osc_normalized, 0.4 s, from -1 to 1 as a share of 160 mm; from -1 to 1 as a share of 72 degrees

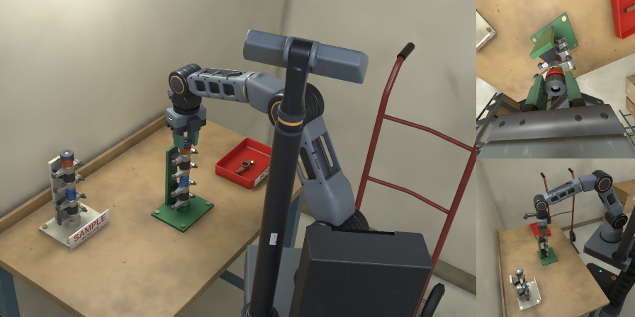R 379 380 252, 0 -1 -100, 61 -79 1, 33. Base. Camera -984 293 1202, 81 -4 -59, 2 -100 8

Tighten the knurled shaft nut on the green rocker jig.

[0.001, -0.003, 0.001, 0.003, -0.006, -0.404, 1.00, 0.000, 0.000, 0.000]
